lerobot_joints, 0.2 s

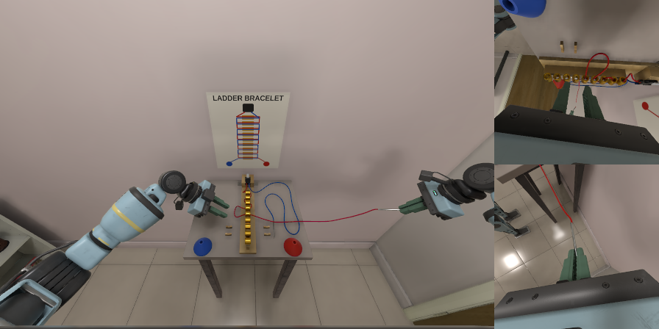R joints 40 65 -15 79 83 -85 -78, 470 -540 141, 23 29 -93, 95 -29 14, 3. L joints 55 31 -45 91 84 -73 117, 486 82 110, -1 -71 -71, 98 -13 12, 25. Torso joints 488. Base. Head 0 40. Camera 137 0 621, 77 0 -64, 0 -100 0
{"right_j1.pos": 40.2, "right_j2.pos": 65.1, "right_j3.pos": -15.3, "right_j4.pos": 78.6, "right_j5.pos": 83.2, "right_j6.pos": -84.6, "right_j7.pos": -78.2, "right_grip.pos": 3, "left_j1.pos": 54.6, "left_j2.pos": 30.6, "left_j3.pos": -44.6, "left_j4.pos": 91.2, "left_j5.pos": 83.6, "left_j6.pos": -73.1, "left_j7.pos": 116.8, "left_grip.pos": 23, "t1.pos": 487.9, "forward.pos": 0.0, "left.pos": 0.0, "turn_left.pos": 0.0, "pan.pos": 0.0, "tilt.pos": 40.1}

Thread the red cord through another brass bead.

{"right_j1.pos": 42.7, "right_j2.pos": 67.3, "right_j3.pos": -15.0, "right_j4.pos": 71.3, "right_j5.pos": 81.4, "right_j6.pos": -85.2, "right_j7.pos": -83.6, "right_grip.pos": 0, "left_j1.pos": 54.6, "left_j2.pos": 30.6, "left_j3.pos": -44.6, "left_j4.pos": 91.2, "left_j5.pos": 83.6, "left_j6.pos": -73.2, "left_j7.pos": 116.8, "left_grip.pos": 23, "t1.pos": 487.9, "forward.pos": 0.0, "left.pos": 0.0, "turn_left.pos": 0.0, "pan.pos": 0.0, "tilt.pos": 40.1}
